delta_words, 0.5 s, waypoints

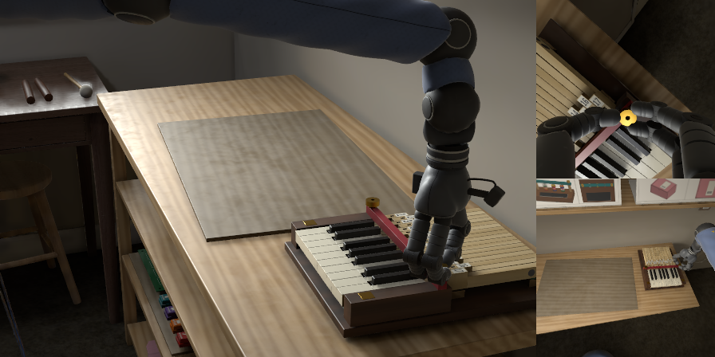R 253 636 1201, 0 100 0, -57 0 -82, 11, tips 0 -18 157, 15 17 159, -15 14 158. Base. Camera 714, 0 37 93, 100 1 0

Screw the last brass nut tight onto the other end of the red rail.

R down 1 near 2 cw 53 close 11t500510495i500492497m500495497 B500500500
